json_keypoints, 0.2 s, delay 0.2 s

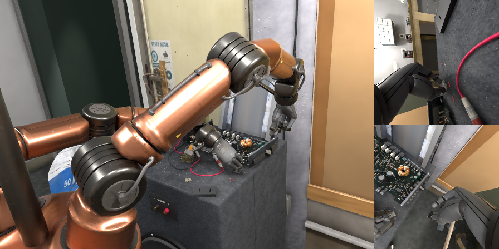R 549 -416 134, -26 40 -88, 78 -45 -44, 6, tips 13 26 105, 13 52 106, 6 36 62, -8 34 55. L 510 -308 13, 37 -45 -81, 75 66 -3, 3, tips 10 -28 104, 13 -49 105, 5 -37 56, -8 -35 49. Camera -396 -509 579, 85 34 -39, 33 -94 -10
{"right": {"points": [580.7, -464.5, 239.4, 539.5, -410.7, 139.6, 559.5, -422.2, 128.4], "thumb": [12.5, 26.1, 104.7], "index": [13.0, 52.4, 105.7], "middle": [5.7, 36.4, 62.3], "ring": [-8.2, 33.5, 55.4]}, "left": {"points": [465.1, -253.8, 110.2, 518.1, -300.6, 12.6, 501.1, -315.8, 13.2], "thumb": [10.4, -27.6, 103.9], "index": [13.2, -49.1, 105.3], "middle": [5.4, -37.0, 56.2], "ring": [-8.4, -34.9, 49.5]}}

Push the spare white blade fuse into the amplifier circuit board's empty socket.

{"right": {"points": [580.7, -464.5, 239.5, 539.5, -410.7, 139.6, 559.5, -422.2, 128.4], "thumb": [12.6, 25.8, 105.0], "index": [13.0, 52.6, 105.7], "middle": [5.7, 36.4, 61.9], "ring": [-8.2, 33.5, 55.5]}, "left": {"points": [464.6, -253.7, 125.6, 524.7, -294.2, 27.7, 493.7, -321.8, 28.9], "thumb": [11.5, -15.9, 104.3], "index": [13.1, -62.7, 105.4], "middle": [5.4, -36.1, 59.7], "ring": [-8.4, -34.1, 53.3]}}
